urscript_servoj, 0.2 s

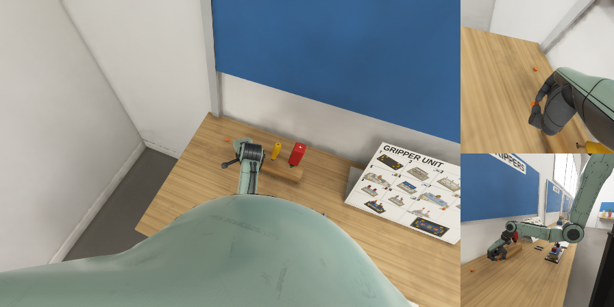R joints -5 4 92 7 -63 -22, 584 81 50, -2 -11 -99, 91 41 -6, 2, tips 23 39 129, 24 68 131, 8 52 77, -14 50 69. Torso joints 828. Base. Camera 96 16 942, 49 12 -86, 24 -97 0
servoj([-0.0943, 0.0647, 1.6128, 0.1209, -1.1016, -0.3817])
rq_move(250)
set_thumb([0.023, 0.039, 0.129])
set_index([0.024, 0.068, 0.131])
set_middle([0.008, 0.052, 0.077])
set_ring([-0.014, 0.050, 0.069])
set_torso([0.828])
set_base([0.000, 0.000, 0.0000])

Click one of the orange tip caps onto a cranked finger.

servoj([-0.0625, 0.0537, 1.7989, 0.1258, -1.2781, -0.3827])
rq_move(255)
set_thumb([0.023, 0.047, 0.125])
set_index([0.026, 0.061, 0.127])
set_middle([0.008, 0.053, 0.076])
set_ring([-0.013, 0.051, 0.067])
set_base([0.000, 0.000, 0.0001])
